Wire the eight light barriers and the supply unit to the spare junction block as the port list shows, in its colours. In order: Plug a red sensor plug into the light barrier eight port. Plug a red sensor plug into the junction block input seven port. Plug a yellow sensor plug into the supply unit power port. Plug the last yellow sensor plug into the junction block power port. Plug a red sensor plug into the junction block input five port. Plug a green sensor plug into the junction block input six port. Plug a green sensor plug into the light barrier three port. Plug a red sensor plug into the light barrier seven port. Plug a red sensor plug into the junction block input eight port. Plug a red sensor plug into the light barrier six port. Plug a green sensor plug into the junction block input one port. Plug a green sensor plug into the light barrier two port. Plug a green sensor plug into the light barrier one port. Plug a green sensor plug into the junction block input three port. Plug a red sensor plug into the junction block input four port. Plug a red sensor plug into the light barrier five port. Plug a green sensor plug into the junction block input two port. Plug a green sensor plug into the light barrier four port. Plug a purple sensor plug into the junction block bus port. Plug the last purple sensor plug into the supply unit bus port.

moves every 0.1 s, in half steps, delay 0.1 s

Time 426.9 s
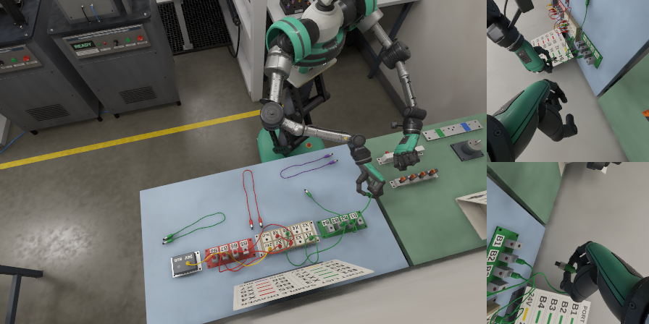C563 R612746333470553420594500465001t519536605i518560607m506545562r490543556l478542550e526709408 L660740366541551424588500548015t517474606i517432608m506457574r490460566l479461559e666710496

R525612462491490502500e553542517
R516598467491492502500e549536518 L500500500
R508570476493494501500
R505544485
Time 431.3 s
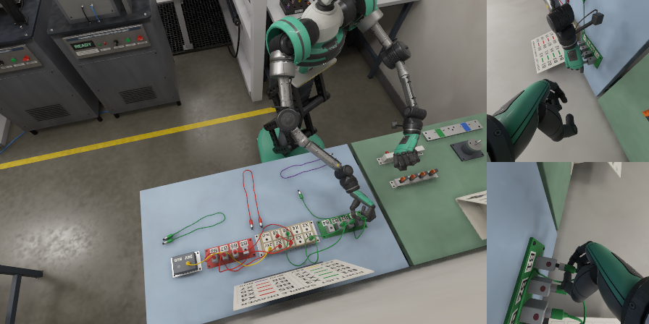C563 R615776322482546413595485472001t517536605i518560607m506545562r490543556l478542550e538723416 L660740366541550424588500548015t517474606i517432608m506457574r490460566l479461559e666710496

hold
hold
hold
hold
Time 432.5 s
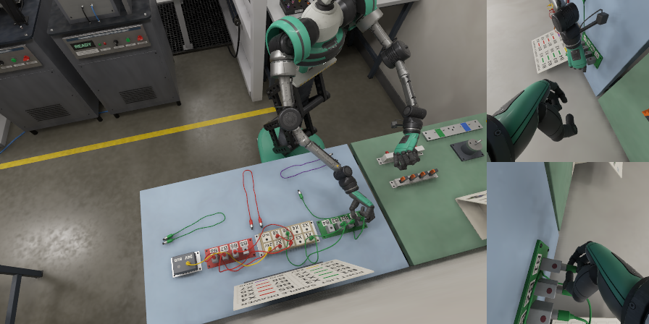C563 R616779322482546413595484472000t514539604i518560608m506546562r490543556l478542551e540724417 L660739367542550424588500548015t517474606i517432608m506457574r490460566l479461559e666710496

R501498504 L500502497500500500500
R501496504
R501494504
hold
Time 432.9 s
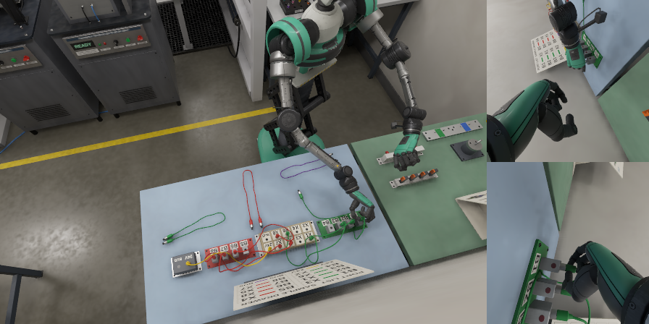C563 R615779322482546413595485472000t516538605i518560608m506545562r490543556l478542551e539724417 L660740366542550424588500548015t517474606i517432608m506457574r490460566l479461559e666711496

hold
R501496504503500506500
R503498503505500514500t503512493i503486491m500499503r500499502l500499501
R503498503506498519500t502500499i501498497m500498507r500498506l501499502
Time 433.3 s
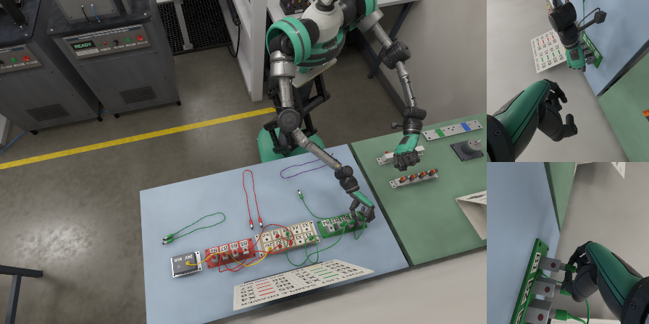C563 R615779322479546414595490472000t517538605i518560608m506545563r490543556l478542551e540723416 L660740366542550424588500548015t517474606i517432608m506457574r490460566l479461559e666711496

R503500506506498519500t501490502i499506499m500498509l501498507
R501500504506500513500t500489502i498507499r500499505
Rt500489503i499507500m500500505r500499503
R499490499t500495500i500503500m500500503r500499504l500499502
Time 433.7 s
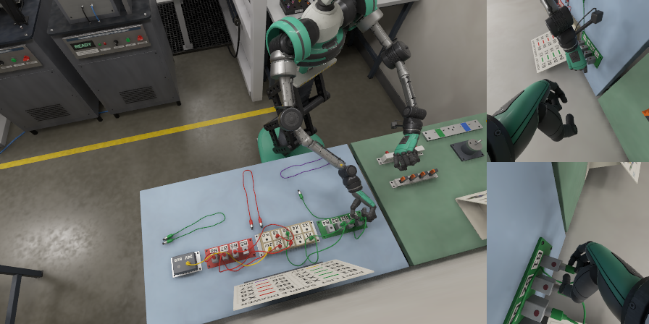C563 R616779323475547415596500472013t517527607i517567607m506543571r490541563l479540558e541721415 L660740366542550424588500548015t517474606i517432608m506457574r490460566l479461559e666711496

R500480500t500499499m500500504r500500505
R500460503501500499500i500499500m499501504r499500505l500500501
R505442512506500497500r500500503l500500501e469472480
R510424532514500495500r500500499e460462477
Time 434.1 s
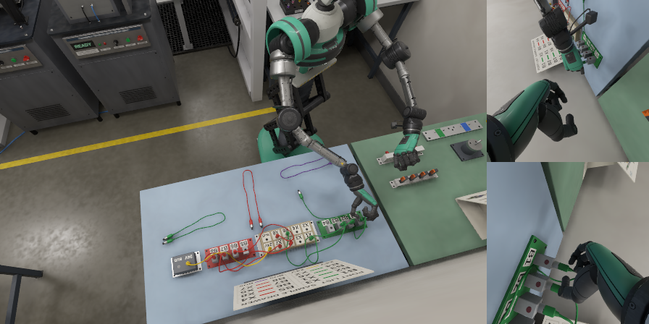C563 R616771324476549416596500472015t517526606i517568607m506544576r490540568l479539559e536718412 L660740366542550424588500548015t517474606i517432608m506457574r490460566l479461559e666711496

R518420556522500494500m500500499e457462479
R524428578526500493500e464468484
R526446589527500494500
R523464576522500494500m500500499
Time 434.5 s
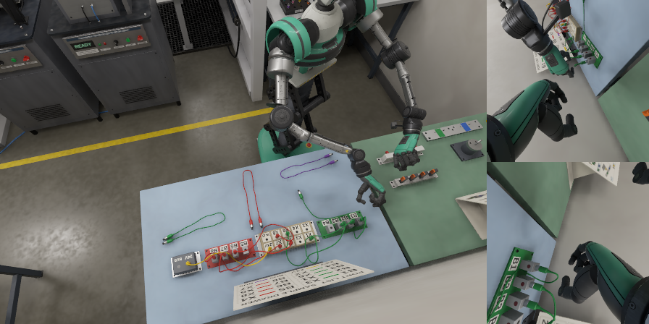C563 R620758338478563425596500472014t517526606i517568608m506543575r490540566l479539560e529712409 L660740366542550424588500548015t517474606i517432608m506457574r490460566l479461559e666711496

R517480555514500495500
R508494527509500498500
hold
hold
